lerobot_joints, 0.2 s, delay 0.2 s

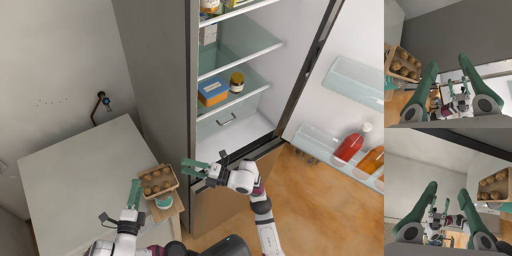R joints 108 1 72 -110 68 -87, 327 211 317, 8 100 0, 0 0 -100, 47. L joints 88 130 100 -76 88 -63, 208 351 317, 99 15 0, 0 0 100, 46. Torso joints 409. Camera -122 85 1145, 59 14 -79, 23 -97 0
{"right_j1.pos": 108.1, "right_j2.pos": 1.5, "right_j3.pos": 72.0, "right_j4.pos": -110.2, "right_j5.pos": 68.1, "right_j6.pos": -87.3, "right_grip.pos": 47, "left_j1.pos": 88.2, "left_j2.pos": 129.7, "left_j3.pos": 100.5, "left_j4.pos": -76.1, "left_j5.pos": 88.2, "left_j6.pos": -62.6, "left_grip.pos": 46, "t1.pos": 409.2}

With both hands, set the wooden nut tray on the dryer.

{"right_j1.pos": 109.1, "right_j2.pos": 1.9, "right_j3.pos": 70.6, "right_j4.pos": -109.5, "right_j5.pos": 67.9, "right_j6.pos": -87.8, "right_grip.pos": 47, "left_j1.pos": 86.0, "left_j2.pos": 131.6, "left_j3.pos": 99.1, "left_j4.pos": -74.5, "left_j5.pos": 86.3, "left_j6.pos": -63.7, "left_grip.pos": 46, "t1.pos": 368.8}
